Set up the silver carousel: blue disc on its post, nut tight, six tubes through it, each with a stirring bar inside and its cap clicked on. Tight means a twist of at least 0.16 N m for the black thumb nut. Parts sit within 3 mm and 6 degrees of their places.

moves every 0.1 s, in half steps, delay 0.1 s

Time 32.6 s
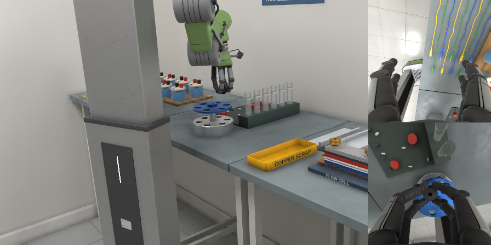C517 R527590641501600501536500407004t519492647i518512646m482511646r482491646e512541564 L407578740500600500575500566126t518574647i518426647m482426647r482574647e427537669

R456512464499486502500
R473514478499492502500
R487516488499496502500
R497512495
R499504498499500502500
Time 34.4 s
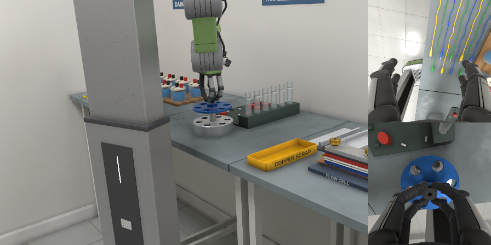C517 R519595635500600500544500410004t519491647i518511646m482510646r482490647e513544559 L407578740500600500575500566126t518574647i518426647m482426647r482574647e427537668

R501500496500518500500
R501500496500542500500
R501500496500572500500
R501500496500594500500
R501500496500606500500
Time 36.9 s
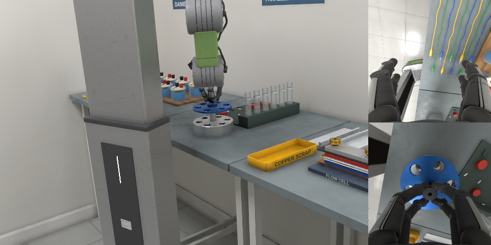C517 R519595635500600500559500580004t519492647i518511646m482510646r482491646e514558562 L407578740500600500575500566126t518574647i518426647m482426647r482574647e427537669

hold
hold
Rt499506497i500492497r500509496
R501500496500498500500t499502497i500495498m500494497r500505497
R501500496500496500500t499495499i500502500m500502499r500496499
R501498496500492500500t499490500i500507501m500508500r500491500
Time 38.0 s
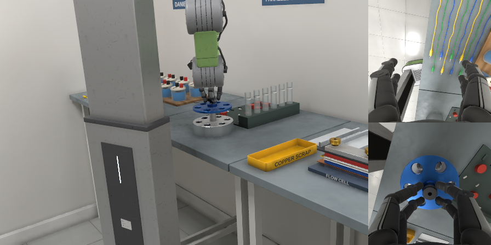C517 R519595635500600500527500596023t518480647i518520646m482520646r482481647e513556561 L407578739500600500575500566126t518574647i518426647m482426647r482574647e427537669

R501500498500386500500
R501498498500386500500
R501498498500388500500
R499500498501386498500
R501500496501386498500
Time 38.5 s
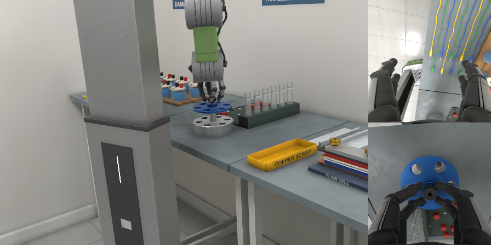C517 R519595635500600500431500573022t518481646i518519646m482519646r482481646e513551560 L407578740500600500575500566126t518574647i518426647m482426647r482574647e427537669

R501500498500386500500
R501498498500388500500
R501500498500388500500
R501500498500388500500e499496498
R501498498500386500500e501502498
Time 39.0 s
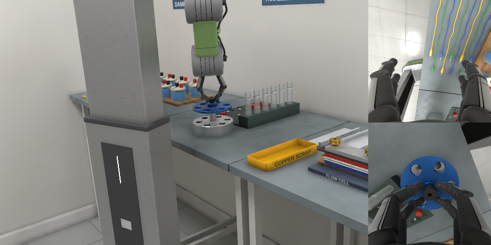C517 R519595635500600500402500478022t518481646i518519646m482519646r482481646e513548559 L407578740500600500575500566126t518574647i518426647m482426647r482574647e427538669

R501498498500386500500e500504500
R501500498500386500500
R501500496500388500500e501502498 Le500498500
R499500496500388500500e501506498
R501498498502386501500
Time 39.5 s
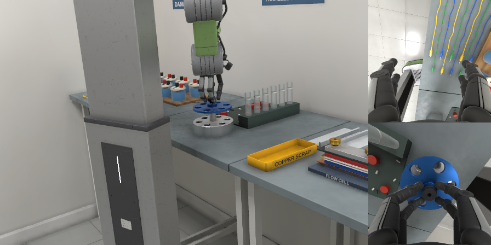C517 R519595635500600500469500405022t518481646i518519646m482519646r482481646e513548559 L407578739500600500575500566126t518574647i518426647m482426647r482574647e427537669

R501498498500386500500
R501500498500386500500
R501500498500386500500
R501500498502388501500
R501500498502388501500
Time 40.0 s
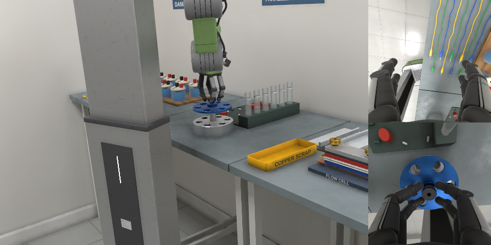C517 R519595635500600500566500425022t518481646i518519646m482519646r482481646e513543558 L407578739500600500575500566126t518574647i518426647m482426647r482574647e427537669

R501498498500386500500
R501498498500386500500
R499500498500390500500
R501500498502408501500
R501500498502434501500
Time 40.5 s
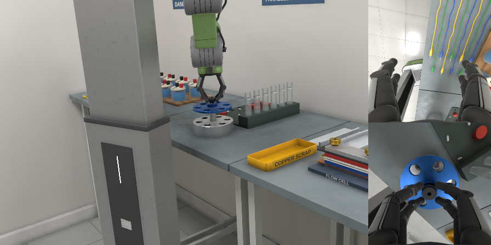C517 R519595635500600500599500516022t518481646i518519646m482519646r482481646e513541558 L407578739500600500575500566126t518574647i518426647m482426647r482574647e427537669

R501500498500464500500
hold
hold
hold
R501498498500504500500t500504500i500495500m500496500r500504500e500512500 Le500498500
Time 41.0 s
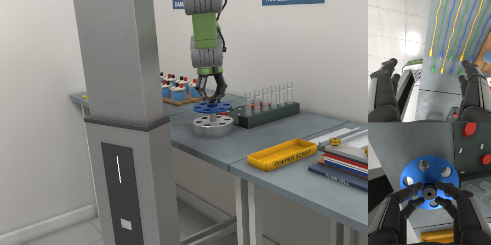C517 R519595635500600500592500538022t518481646i518519646m482519646r482481646e513541558 L407578739500600500575500566126t518574647i518426647m482426647r482574647e427537669

R501498498500508500500e500516500 Le500496500
R501500498500510500500t500504500i500495500m500496500r500504500
R501500496500514500500t500504500i500496500m500496500r500505500
R501500498500530500500t500502499i500496499m500497499r500503499
R501500498500550500500t500505498i500492497m500493497r500507497
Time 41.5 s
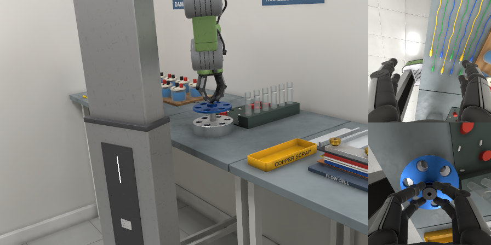C517 R519595635500600500596500529012t518485647i518514647m482514646r482486646e513544559 L407578739500600500575500566126t518574647i518426647m482426647r482574647e427537668

R499500496500576500500t500503498i500495497m500496498r500504498
R501500496500598500500t500503499i500494497m500496498r500504498
R501498496500610500500t500504498i500493497m500495498r500506498
R501498496500612500500t500505498i500492497m500494498r500507497
R499498498500612500500t500506498i500491497m500493498r500509497
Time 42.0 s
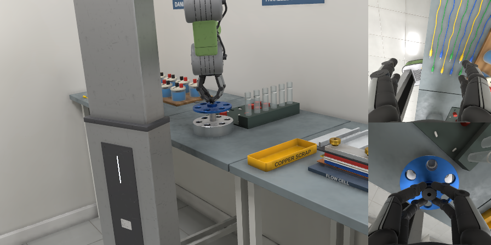C517 R519596635500600500587500451008t519487645i518511645m482511645r482488645e513549559 L407578740500600500575500566126t518574647i518426647m482426647r482574647e427537668

R501498498500612500500t500507497i500490496m500492497r500510496
R501498498500610500500i500489495r500511495
R501498498500612500500t500508497i500488495m500490496r500512495
R501498498500612500500
R501498498500612500500
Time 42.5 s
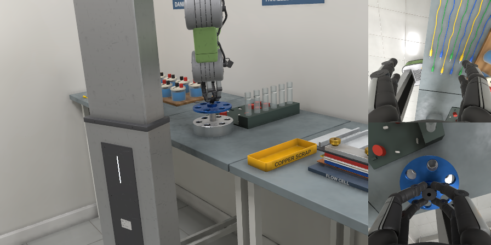C517 R519596635500600500504500400005t519489645i518510645m482510645r482489645e513554561 L407578740500600500575500566126t518574647i518426647m482426647r482574647e427537668

R501498498500612500500i500488495
R501498496500612500500e501506502
R501498496500612500500
R501498496500612500500e500498500
R503498497500610500500e500496500
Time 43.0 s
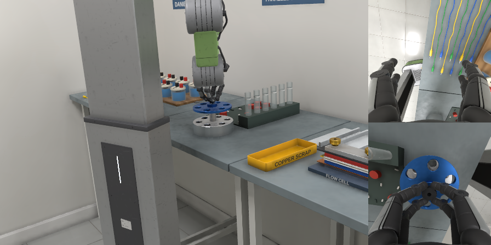C517 R519596635500600501417500445005t519489645i518510645m482510645r482490645e514557561 L407578740500600500575500566126t518574647i518426647m482426647r482574647e427537668

R501498496500610500500e500496500
R501498496500612500500e500498500
R501498496500612500500e500498500
R501498496500612500500e500500500
R501498496500612500500e498500499
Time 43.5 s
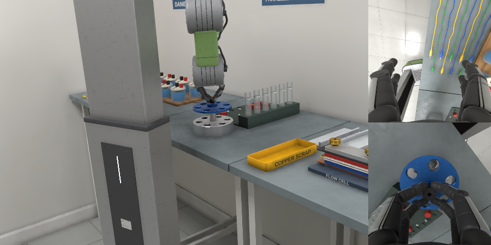C517 R519596635500600500409500542004t519489645i518510646m482510645r482490645e514556561 L407578740500600500575500566126t518574647i518426647m482426647r482574647e427537668

R501498496502612501500e499498498
R502498494502612501500e499498498
R502498494499612502500e498500499
R501500496499612502500e500500500
R501498496500612500500e500498500
